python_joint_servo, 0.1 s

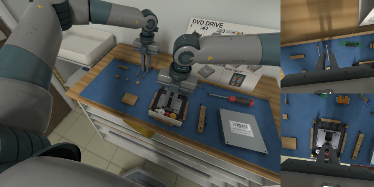R joints 99 12 -97 113 -84 81 -79, 471 35 61, 0 0 -100, -1 -100 0, 13. L joints 104 35 -112 90 -78 76 51, 666 224 48, 0 0 -100, -1 -100 0, 15. Torso joints 590. Camera 127 31 510, 59 25 -77, 39 -92 0
right.servo_j([1.729, 0.218, -1.700, 1.978, -1.471, 1.421, -1.385])
right.gripper.move(0.013)
left.servo_j([1.820, 0.610, -1.961, 1.573, -1.368, 1.324, 0.889])
left.gripper.move(0.015)
torso.move(0.590)

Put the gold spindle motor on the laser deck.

right.servo_j([1.724, 0.219, -1.705, 1.979, -1.478, 1.418, -1.386])
right.gripper.move(0.000)
